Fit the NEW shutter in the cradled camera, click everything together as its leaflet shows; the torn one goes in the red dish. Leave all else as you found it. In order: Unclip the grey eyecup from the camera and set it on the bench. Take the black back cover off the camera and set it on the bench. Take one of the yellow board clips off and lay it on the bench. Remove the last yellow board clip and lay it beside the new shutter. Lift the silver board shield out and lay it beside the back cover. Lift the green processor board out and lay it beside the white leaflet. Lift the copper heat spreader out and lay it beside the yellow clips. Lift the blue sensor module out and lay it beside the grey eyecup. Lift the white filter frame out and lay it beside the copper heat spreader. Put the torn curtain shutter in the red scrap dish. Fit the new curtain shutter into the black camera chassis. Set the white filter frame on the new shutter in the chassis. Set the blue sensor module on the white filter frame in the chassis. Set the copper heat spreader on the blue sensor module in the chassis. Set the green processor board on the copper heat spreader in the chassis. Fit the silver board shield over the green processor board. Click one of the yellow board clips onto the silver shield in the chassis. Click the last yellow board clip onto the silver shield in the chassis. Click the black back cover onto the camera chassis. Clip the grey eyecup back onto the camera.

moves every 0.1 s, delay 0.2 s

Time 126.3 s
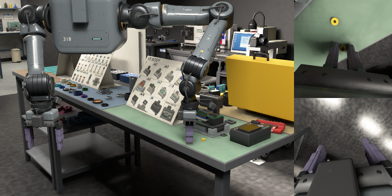C515 R410612519500600500401500515094e380580601 L538628565500600500486500401024e574509608

L500500500
hold
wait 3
L500493500
L501484501500499500500
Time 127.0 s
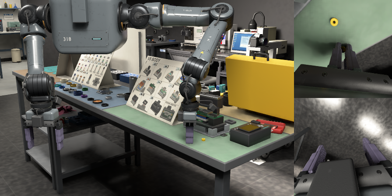C515 R410612519500600500401500515094e380580601 L538628565500600500486500401013e574509608

L507472505500496500500
L513463511500492500500
L521462518500486500500
L527466524500481500500
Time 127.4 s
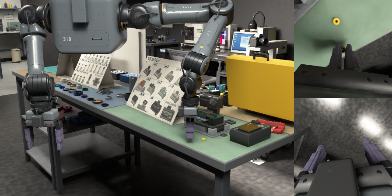C515 R410612519500600500401500515094e380580601 L540619567500600500490500401013e573495610

L532472529500477501500
L535477532500475501500
L537483533500474500500
L537489533500474500500
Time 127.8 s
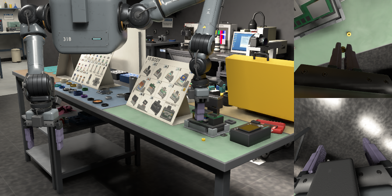C515 R410612519500600500401500515094e380580601 L553605578500600500521500402013e567471618

L533498530500477500500
L528505525500481500500
L517511515500488500500
L507513506500495500500
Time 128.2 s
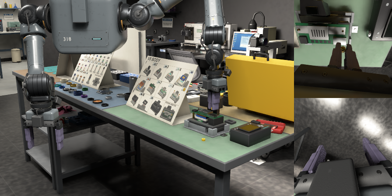C515 R410612519500600500401500515094e380580601 L568602591500600500555500416013e564464625

L502510502
L501505501
L500502500
hold
